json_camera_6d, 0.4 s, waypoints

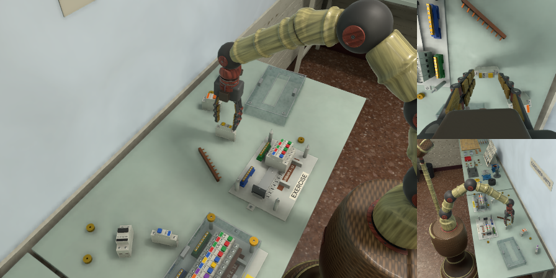R 67 -70 1250, -1 67 74, -91 -31 27, 61. Base. Camera 975, 0 -67 -74
{"arm": {"position": [0.067, -0.070, 1.250], "rotation": [-0.417, 0.673, -0.611, -0.909, -0.314, 0.274], "gripper": 0.061}, "base": [0.000, 0.000, 0.000]}

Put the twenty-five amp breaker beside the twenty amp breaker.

{"arm": {"position": [0.067, -0.054, 1.268], "rotation": [-0.417, 0.673, -0.611, -0.909, -0.319, 0.269], "gripper": 0.032}, "base": [0.000, 0.000, 0.000]}
